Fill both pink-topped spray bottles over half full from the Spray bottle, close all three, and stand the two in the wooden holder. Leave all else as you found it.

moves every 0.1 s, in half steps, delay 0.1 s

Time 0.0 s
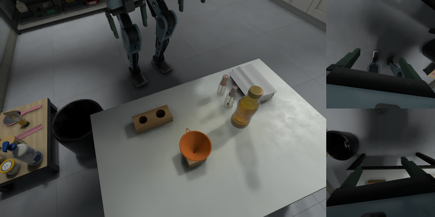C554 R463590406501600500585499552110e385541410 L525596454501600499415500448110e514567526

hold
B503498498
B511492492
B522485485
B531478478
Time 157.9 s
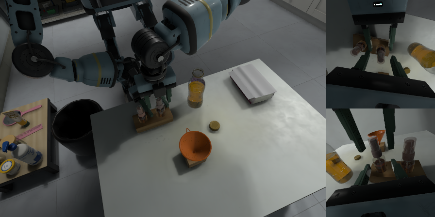C554 R484628341554522419417500445058e395578354 L485614338499600500595501532058e546546383

R514468554506492505500e508494496 L536464492501440498500e528482506
R550462553510488507500e534490491 L557486488501414498500e535494514
R579472545510486507500e555494497 L566506482500402500500e537508521
R591486536510486507500e568500504 L569522485500398500500e533518523
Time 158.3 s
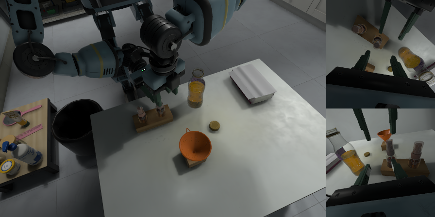C554 R493621353559529425421500438058e401577354 L496610335499600500562500578058e553545386

R593498533510488507500e571500509 L569528485500398497500e530520523
R584504531510488507500 L568530484500398497500e525520524
R563502526508490506500 L569530482501396498500e521520521
R539500517505494504500 L568530484500398500500e519520522
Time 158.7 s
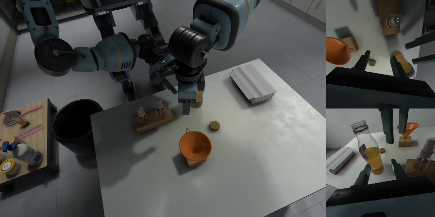C554 R511621359563537432427500432058e415577356 L511616332500600500489500599058e559549391

R517500508 L568530484498398499500e517520521
R503500502 L568528484500398497500e514518518
L566528485501402498500e509518514
L559524485500412500500e508514513
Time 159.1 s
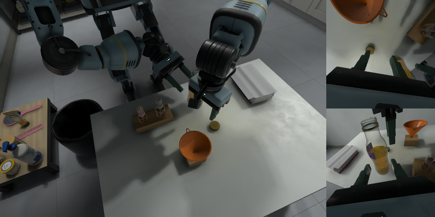C554 R513621361564538433427500431058e417577356 L526622328500600500424500565058e562553395

L546516489500432500500
R500500500 L529510495500456500500
L512504497498480499500
L503502500
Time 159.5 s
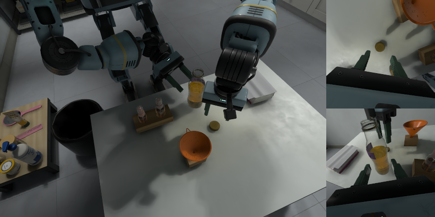C554 R513621361564538433427500431058e417577356 L533625327500600500406500533058e563555397

hold
hold
hold
hold
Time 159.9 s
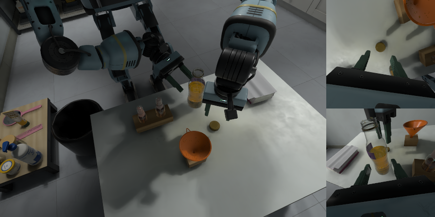C554 R513621361564537433427500431058e417577356 L533625327500600500406500533058e563555397

hold
hold
hold
hold
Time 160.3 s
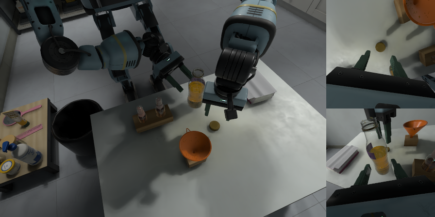C554 R513621361564537433427500431058e417577356 L533625327500600500406500534058e563555397

hold
R500500500500500500522 L499516494500502500500
R501502498 L499536492502504501500
R511508488500498500500 L498556493503504500500
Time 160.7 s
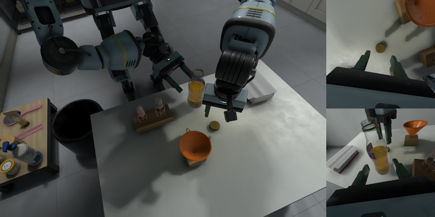C554 R513621360564537433427500431080e417577356 L533628326500600500406500535058e560556396

R524516478 L499562494
R534524465 L500554497
R539528459 L501538498
R535522464500498500500 L501520498
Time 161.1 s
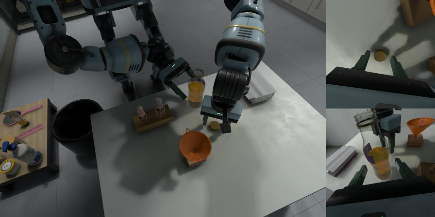C554 R520626354564537433428500431080e421577358 L533640325500600501407500536058e554561395

R524516475
R512508487
hold
hold
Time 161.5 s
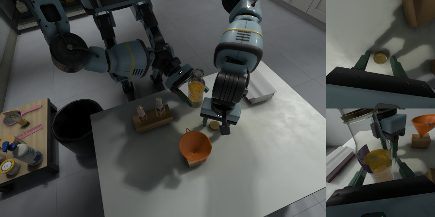C554 R523628350565537434429500430080e423576358 L533641325500600501407500536058e554561395

hold
hold
hold
hold
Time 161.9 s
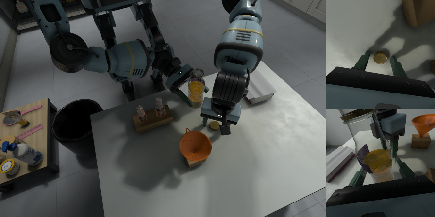C554 R523628350565537434429500430080e423576358 L533641325500600501407500536058e554561395

hold
hold
hold
hold
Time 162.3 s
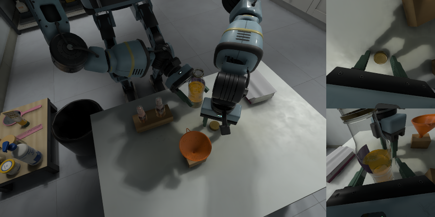C554 R523628350565537434429500430080e423576358 L533641325500600501407500536058e554561395

R500500500500500500466 L500500500500500500474
hold
hold
hold
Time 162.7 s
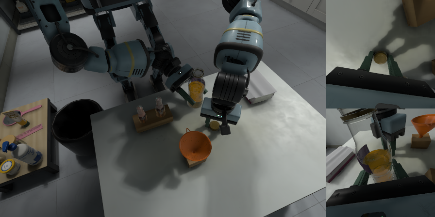C554 R523628350565537434429500430053e423576358 L533640325500600501407500536038e554561395

hold
hold
L500496500500498500493
R500500500500500500495 L500480500500492500504
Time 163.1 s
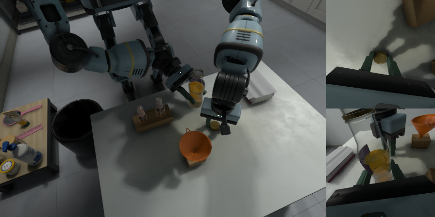C554 R523628350565537434429500430050e423576358 L533640325500600501406500535037e554561395

L501458496500478500500
L502434487500452500500e518470493
L501416483500428500500e517464491
L498404489500418500500e521466496
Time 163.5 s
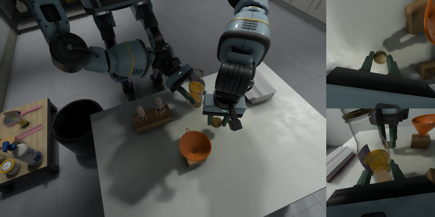C554 R523628350565537434429500430049e423576358 L533627323500600500400500502037e558556394

L490402503500414500500e526472502
L485406519501412498500
L481412535501412498500
L476420552500412500500
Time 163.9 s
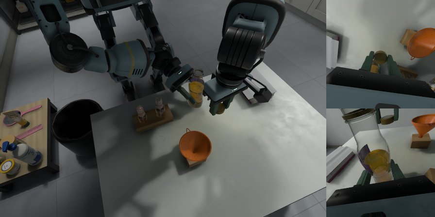C554 R523628350565537434429500430049e423576358 L530606326500600500419500441037e564551396

L473430562500412500500e531498526
L471440571503412500500e528502526
L469450577503412500500e522510524
L468464581501416498500e517518528
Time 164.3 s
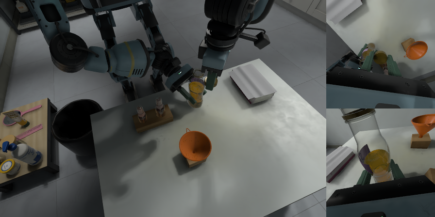C554 R523628350565537434429500430049e423576358 L524592341500600499473499404037e570552402

L472480574500426500500e512518524
L480504550502446501500e512508517
L488518529502468501500e510500510
L494512511502486501500e505496504
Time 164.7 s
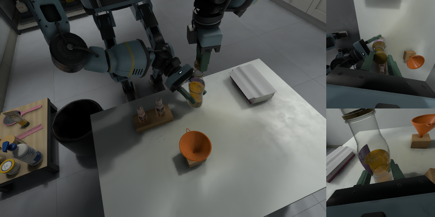C554 R523628350565537434429500430049e423576358 L519591353500600500514500401037e573554406

hold
hold
L500502500
hold
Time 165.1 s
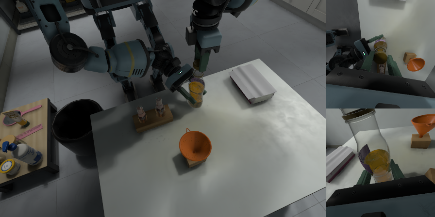C554 R523628350565537434429500430049e423576358 L519592353500600500516500401037e573553406

hold
hold
L502506501
L503514502500498497500
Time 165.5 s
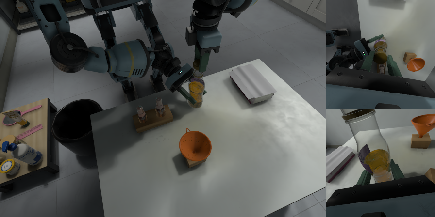C554 R523628350565537434429500430049e423576358 L519592353500600500515500401037e573554406

L503520502
L502522501500500500500
L502522501
L500520500
